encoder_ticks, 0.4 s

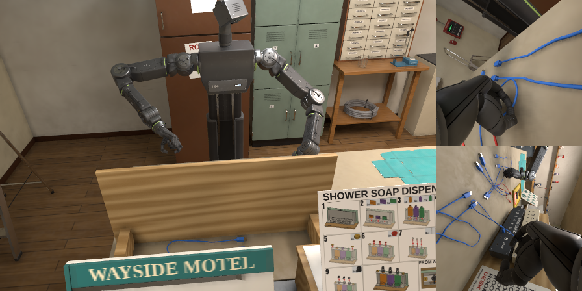R joints 41 87 -67 122 83 -13 -72, 468 -288 211, 73 -7 -68, 10 100 0, 16, tips 14 19 91, 14 59 92, 5 37 62, -8 33 55, -18 32 50. L joints 29 49 -54 77 101 -70 -131, 421 240 1, 26 -22 -94, 65 76 0, 0, tips 14 -34 91, 16 -43 92, 6 -37 55, -8 -34 49, -18 -34 44. Torso joints 817. Base. Camera 1678 -137 1019, -84 4 -54, 7 100 -4
2510,3036,1290,3436,2996,1902,1232,16,14,19,91,14,59,92,5,37,62,-8,33,55,-18,32,50,2378,2601,1434,2929,3197,1253,557,0,14,-34,91,16,-43,92,6,-37,55,-8,-34,49,-18,-34,44,817,0,0,2048

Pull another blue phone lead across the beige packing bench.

2510,3037,1290,3437,2995,1902,1232,16,14,19,91,13,60,92,5,37,62,-8,33,55,-18,33,49,2385,2649,1460,3024,3219,1247,649,0,17,-46,83,18,-32,84,6,-38,52,-9,-35,47,-18,-35,43,817,0,0,2048
